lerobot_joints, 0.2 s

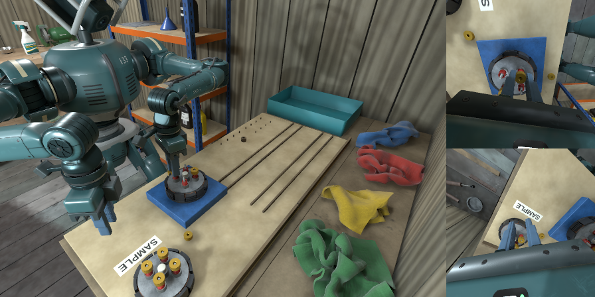R joints 95 46 -87 85 -87 97 -5, 521 -266 163, 0 -1 -100, -71 71 0, 22. L joints 90 8 -87 85 90 -92 150, 448 -36 125, 0 -2 -100, -96 28 0, 21. Torso joints 359. Base. Camera 917 -359 567, -54 63 -56, 76 65 -1
{"right_j1.pos": 94.8, "right_j2.pos": 46.0, "right_j3.pos": -86.9, "right_j4.pos": 85.1, "right_j5.pos": -87.3, "right_j6.pos": 97.2, "right_j7.pos": -5.4, "right_grip.pos": 20, "left_j1.pos": 90.4, "left_j2.pos": 8.4, "left_j3.pos": -87.0, "left_j4.pos": 85.0, "left_j5.pos": 90.4, "left_j6.pos": -92.1, "left_j7.pos": 150.5, "left_grip.pos": 19, "t1.pos": 358.7, "forward.pos": 0.0, "left.pos": 0.0, "turn_left.pos": 0.0}

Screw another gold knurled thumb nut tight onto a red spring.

{"right_j1.pos": 94.9, "right_j2.pos": 45.9, "right_j3.pos": -86.9, "right_j4.pos": 85.0, "right_j5.pos": -87.2, "right_j6.pos": 97.3, "right_j7.pos": -5.5, "right_grip.pos": 20, "left_j1.pos": 90.8, "left_j2.pos": 8.5, "left_j3.pos": -87.8, "left_j4.pos": 85.4, "left_j5.pos": 90.6, "left_j6.pos": -91.7, "left_j7.pos": 120.2, "left_grip.pos": 0, "t1.pos": 357.9, "forward.pos": 0.1, "left.pos": 0.1, "turn_left.pos": 0.0}
